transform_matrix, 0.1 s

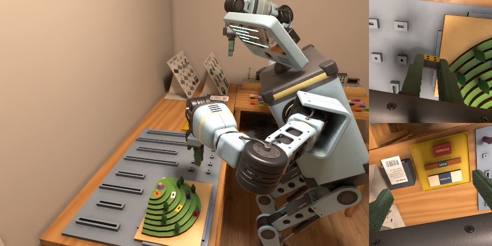R 352 -251 395, 0 0 -100, 0 100 0, 110. L 415 300 111, 0 0 -100, 14 99 -1, 20. Base. Camera 288 1016 635, 21 -86 -46, -97 -23 -2
right matrix: -1.000 0.000 -0.001 0.352 0.000 1.000 0.001 -0.251 0.001 0.001 -1.000 0.395; gripper: 0.110
left matrix: -0.990 0.144 -0.003 0.415 0.144 0.990 -0.005 0.300 0.002 -0.005 -1.000 0.111; gripper: 0.020
base: 0.000 0.000 0.000

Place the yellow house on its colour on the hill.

left matrix: -0.984 0.178 0.005 0.423 0.178 0.984 -0.001 0.350 -0.005 0.000 -1.000 0.119; gripper: 0.017
